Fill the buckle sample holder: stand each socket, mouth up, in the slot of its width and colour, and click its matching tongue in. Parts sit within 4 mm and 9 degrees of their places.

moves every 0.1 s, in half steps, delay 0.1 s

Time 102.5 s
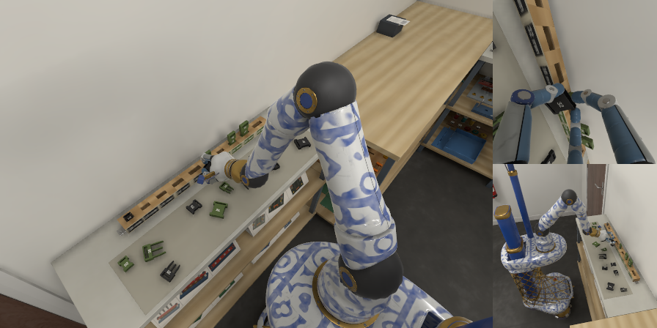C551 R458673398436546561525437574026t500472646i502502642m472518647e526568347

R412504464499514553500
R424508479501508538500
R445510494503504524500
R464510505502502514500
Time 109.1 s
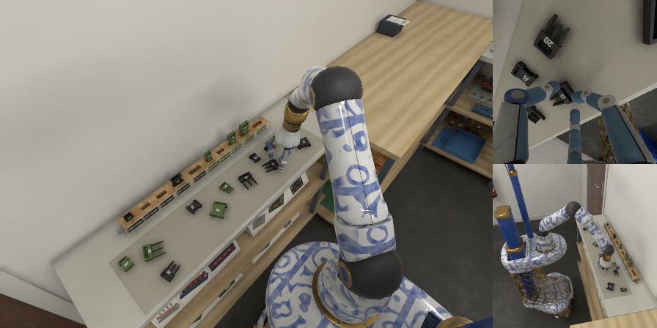C551 R524693419482598491583510445034t500465646i502502642m469518647e538579362

R500510500
R500512500
R500510500
R500508500
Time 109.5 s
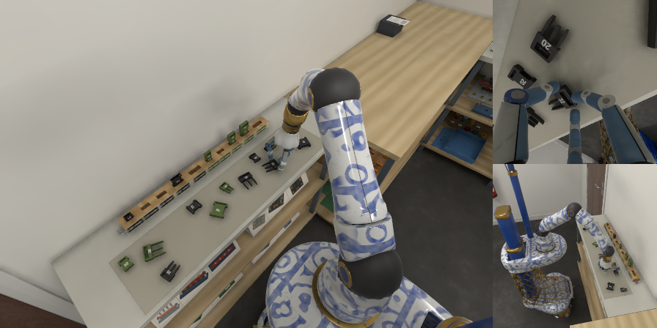C551 R524695419482598491583510445034t500465646i502502642m469518647e538580363

hold
hold
hold
Rt500506500m504498500
hold
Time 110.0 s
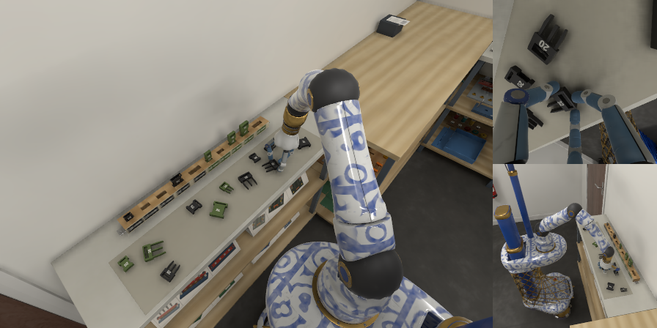C551 R524696419482598491583510445033t500465646i502502642m469518647e538580363

Rt500506500m504498500
Rt500504500m503497500
Rt500505500
Rt500506499m502496500
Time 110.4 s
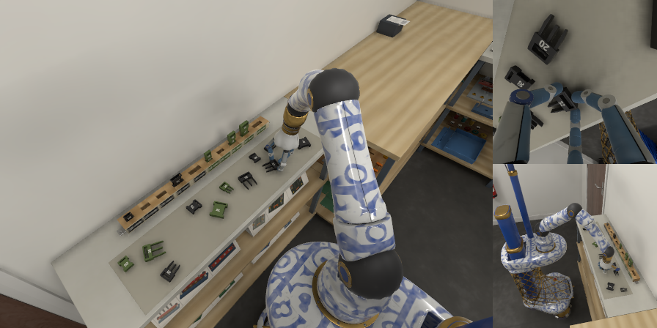C551 R524696419482598491583510445028t500470647i502502642m472517647e538580363

Rt500507499
Rt500507498m503495500
Rm503494499
Rt500504497m504493498
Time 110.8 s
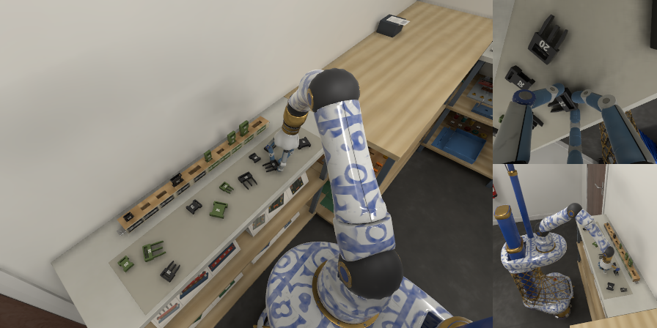C551 R524696419482598491583510445027t500473647i502502642m470518648e538580363

hold
hold
R489480494508494501500
R472460486518484501500
